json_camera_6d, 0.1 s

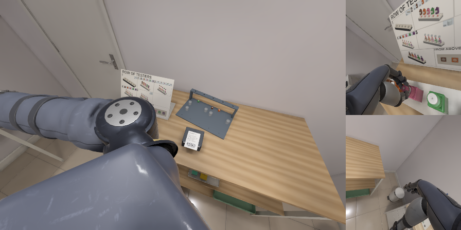R 469 380 -50, 0 63 77, 89 -36 29, 96, tips 15 -12 123, 21 106 124, 4 106 125, -13 107 122, -28 104 102. L -303 0 769, -5 60 80, 52 70 -49, 8, tips 15 -36 124, 24 -59 125, 6 -59 125, -11 -43 56, -22 -42 51. Base. Head 63 51. Camera 727, 0 -63 -77
{"right": {"position": [0.469, 0.380, -0.050], "rotation": [-0.460, -0.688, 0.561, 0.888, -0.356, 0.291], "gripper": 0.096, "thumb": [0.015, -0.012, 0.123], "index": [0.021, 0.106, 0.124], "middle": [0.004, 0.106, 0.125], "ring": [-0.013, 0.107, 0.122], "little": [-0.028, 0.104, 0.102]}, "left": {"position": [-0.303, 0.000, 0.769], "rotation": [0.852, -0.395, 0.344, 0.522, 0.699, -0.489], "gripper": 0.008, "thumb": [0.015, -0.036, 0.124], "index": [0.024, -0.059, 0.125], "middle": [0.006, -0.059, 0.125], "ring": [-0.011, -0.043, 0.056], "little": [-0.022, -0.042, 0.051]}, "base": [0.000, 0.000, 0.000], "head": [1.094, 0.886]}

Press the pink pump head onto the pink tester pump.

{"right": {"position": [0.468, 0.378, -0.050], "rotation": [-0.460, -0.687, 0.563, 0.888, -0.356, 0.291], "gripper": 0.096, "thumb": [0.015, -0.012, 0.123], "index": [0.021, 0.106, 0.124], "middle": [0.004, 0.106, 0.125], "ring": [-0.013, 0.107, 0.122], "little": [-0.028, 0.104, 0.102]}, "left": {"position": [-0.304, -0.002, 0.768], "rotation": [0.852, -0.394, 0.345, 0.522, 0.695, -0.494], "gripper": 0.000, "thumb": [0.016, -0.053, 0.118], "index": [0.022, -0.051, 0.122], "middle": [0.005, -0.051, 0.121], "ring": [-0.011, -0.043, 0.055], "little": [-0.021, -0.041, 0.052]}, "base": [0.000, 0.000, 0.000], "head": [1.092, 0.885]}
